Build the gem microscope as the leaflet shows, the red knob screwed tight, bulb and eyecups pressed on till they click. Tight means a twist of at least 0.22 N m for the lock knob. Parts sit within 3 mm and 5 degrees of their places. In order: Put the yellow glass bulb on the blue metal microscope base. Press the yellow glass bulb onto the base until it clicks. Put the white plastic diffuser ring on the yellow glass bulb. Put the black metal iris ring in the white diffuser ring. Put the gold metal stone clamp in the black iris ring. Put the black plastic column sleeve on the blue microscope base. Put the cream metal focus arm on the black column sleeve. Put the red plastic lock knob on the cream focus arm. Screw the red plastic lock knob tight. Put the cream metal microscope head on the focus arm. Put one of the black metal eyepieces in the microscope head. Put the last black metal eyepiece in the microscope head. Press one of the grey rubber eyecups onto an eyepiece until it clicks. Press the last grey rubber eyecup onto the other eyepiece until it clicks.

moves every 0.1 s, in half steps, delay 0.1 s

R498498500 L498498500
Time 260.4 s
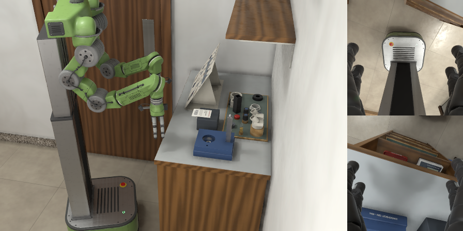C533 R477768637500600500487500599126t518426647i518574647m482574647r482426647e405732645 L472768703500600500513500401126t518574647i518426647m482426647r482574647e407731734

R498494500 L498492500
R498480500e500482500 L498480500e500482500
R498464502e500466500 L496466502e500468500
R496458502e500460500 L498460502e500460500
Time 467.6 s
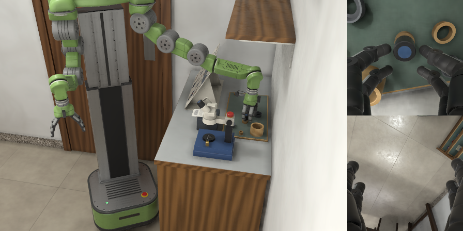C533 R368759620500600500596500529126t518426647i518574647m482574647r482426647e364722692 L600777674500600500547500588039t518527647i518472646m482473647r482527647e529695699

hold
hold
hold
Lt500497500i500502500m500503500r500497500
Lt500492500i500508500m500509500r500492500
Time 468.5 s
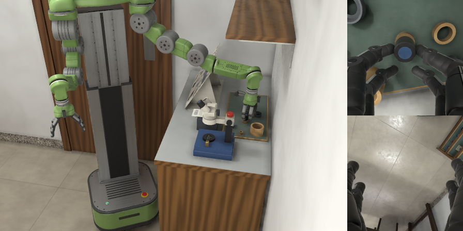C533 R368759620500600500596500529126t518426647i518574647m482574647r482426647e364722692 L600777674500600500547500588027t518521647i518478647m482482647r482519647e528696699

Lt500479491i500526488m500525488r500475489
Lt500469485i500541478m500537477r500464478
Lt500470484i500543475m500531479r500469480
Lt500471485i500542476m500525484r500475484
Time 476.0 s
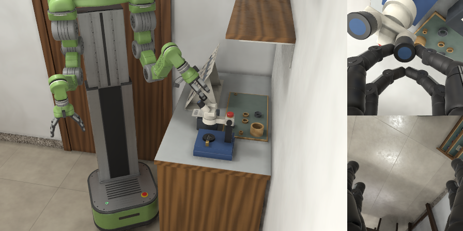C533 R368759620500600500596500529126t518426647i518574647m482574647r482426647e364722692 L534717634562577487481531593025t518520647i518478647m482495643r482507643e471719695

Lt500502500i500498500m500498500r500502500
Lt500502500i500498500m500498500r500502500
Lt500505500i500495500m500492501r500508501
Lt500504499m500487502r500512502
Lt500502500i500499500m500486503r500512503
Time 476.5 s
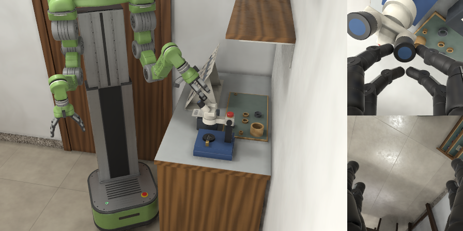C533 R368759620500600500596500529126t518426647i518574647m482574647r482426647e364722692 L535718634562577487481531593032t518523647i518475647m482491643r482510643e471719695

Li500502500r500509503
Lm500494502
Lm500497501r500503501
Lm500498501r500502500
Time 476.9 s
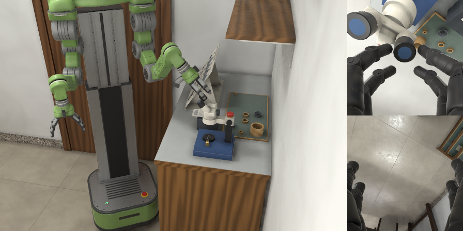C533 R368759620500600500596500529126t518426647i518574647m482574647r482426647e364722692 L535718634562577487481531593034t518525647i518475647m482477646r482523647e471719695

hold
Lm500499500
L498496502t501502500i500498500m500497500r500503500
L489488505t501504500i500495500m500494500r500505500
L483478510500502500500m500495500
L487468535502504502500i500497500
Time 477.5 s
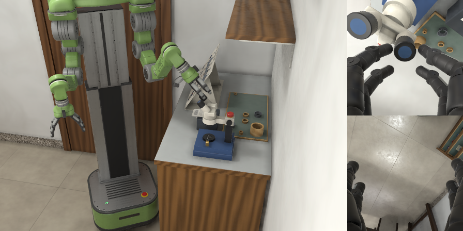C533 R368759620500600500596500529126t518426647i518574647m482574647r482426647e364722692 L534717634562577487481531593037t519527647i518474647m482474647r482526647e471719695

L496468562505506507500
L523496574511510511500
L549534575515514515500
L563562560516518520500
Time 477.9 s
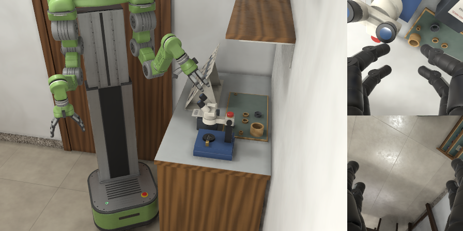C533 R368759620500600500596500529126t518426647i518574647m482574647r482426647e364722692 L534712645558580487485526595042t519529647i518471647m482471647r482529647e471716701

L566576542518520522500
L565582530518522522500
L564584526518526524500
L562586524518528526500
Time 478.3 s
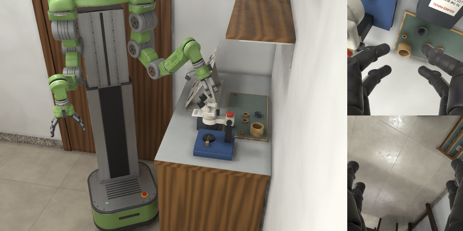C533 R368759620500600500596500529126t518426647i518574647m482574647r482426647e364722692 L548729655542590491497512599042t519529647i518471647m482471647r482529647e478718704

L562586522516528526500
L562586522514528525500
L562586520510528525500
L558586520508526523500
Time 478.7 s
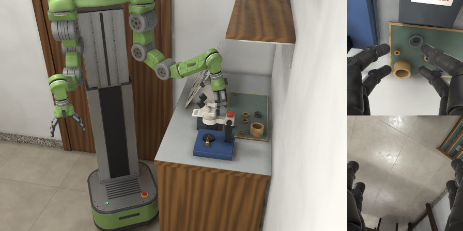C533 R368759620500600500596500529126t518426647i518574647m482574647r482426647e364722692 L561748659521598496517501599042t519529647i518471647m482471647r482529647e490718702

L554582519506524521500
L544570518504520516500
L531556515503514510500
L515538511502508504500
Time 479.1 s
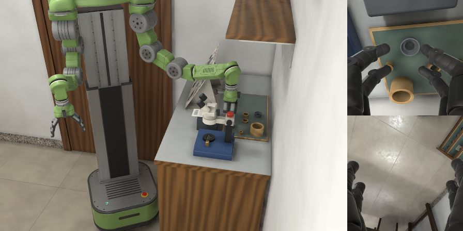C533 R369759620500600500596500529126t518426647i518574647m482574647r482426647e364722692 L573767663503600499534500594042t519529647i518471647m482471647r482529647e503715700

L503522506500504500500
L500510502
hold
hold
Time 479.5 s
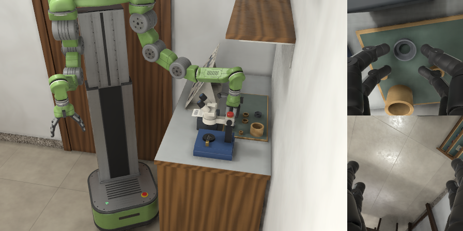C533 R368759620500600500596500529126t518426647i518574647m482574647r482426647e364722692 L575773665500600500538500593042t519529647i518471647m482471647r482529647e506715700

L498498502500500500500
L498500502
L496510502
L494524501
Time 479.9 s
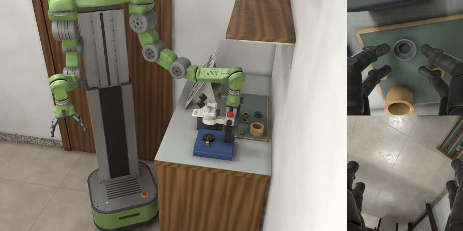C533 R368759620500600500596500529126t518426647i518574647m482574647r482426647e364722692 L576773665500600500538500593042t519529647i518471647m482471647r482529647e506715700

L496534502
L498536500500500500500
L496530500
L496520502
